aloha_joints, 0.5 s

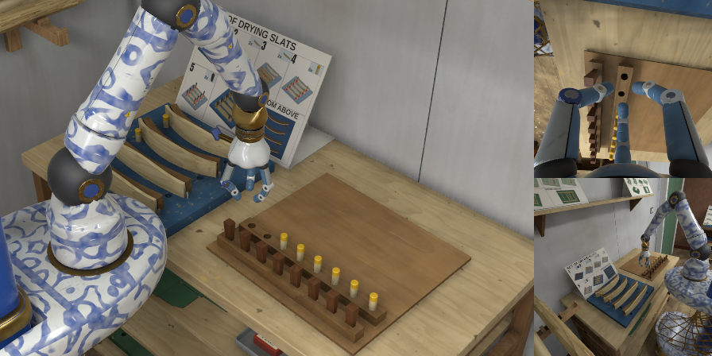R joints 15 29 11 120 -9 32 25, 447 -35 127, -1 1 -100, 92 -40 -1, 32, tips 0 -24 146, 21 12 147, -20 12 146. Torso joints 560. Base. Camera -571 -1032 1240, 59 54 -60, 69 -73 2
[0.259, 0.512, 0.188, 2.099, -0.152, 0.553, 0.443, 0.22, 0.000, -0.024, 0.146, 0.021, 0.012, 0.147, -0.020, 0.012, 0.146, 0.560, 0.000, 0.000, 0.000]

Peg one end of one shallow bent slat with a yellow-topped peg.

[0.473, 0.607, 0.152, 2.019, -0.158, 0.568, 0.216, 0.22, 0.000, -0.024, 0.146, 0.021, 0.012, 0.147, -0.021, 0.012, 0.146, 0.560, 0.000, 0.000, 0.000]
